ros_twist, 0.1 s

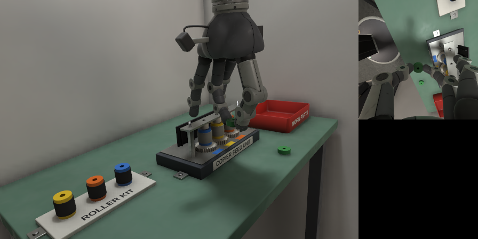R 514 -26 129, 0 0 -100, 99 -16 0, 21, tips 0 -23 176, 30 95 176, 0 21 178, -30 95 176. Camera 180 319 276, 79 -54 -30, -58 -81 -9

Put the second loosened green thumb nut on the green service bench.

twist: {linear: {x: -0.042, y: -0.020, z: -0.039}, angular: {x: 0.00, y: -0.01, z: -1.92}}
gripper: {position: 0.006}
thumb: {thumb_x: 0.000, thumb_y: 0.000, thumb_z: 0.000}
index: {index_x: 0.000, index_y: 0.000, index_z: 0.000}
middle: {middle_x: 0.000, middle_y: 0.000, middle_z: 0.000}
ring: {ring_x: 0.000, ring_y: 0.000, ring_z: 0.000}
